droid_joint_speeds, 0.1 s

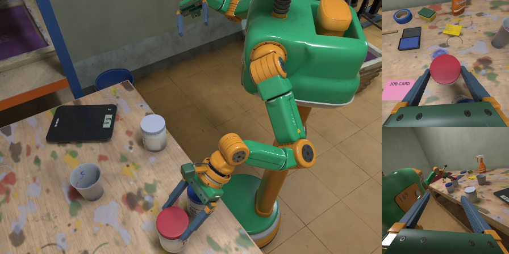R joints 33 45 -10 101 -46 90 -31, 304 -77 272, -20 97 -14, 89 12 -44, 80. L joints -37 35 68 124 -135 82 17, 247 511 109, 48 45 -75, 67 -75 -2, 75. Torso joints 846. Camera 160 806 791, 11 -65 -75, -99 -17 0

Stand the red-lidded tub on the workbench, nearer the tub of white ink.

[0.00, 0.00, 0.00, 0.00, 0.00, 0.00, 0.00, 0.00, 0.00, 0.13, 0.17, 0.06, 0.13, 0.21, 0.06, 0.19, 0.000]
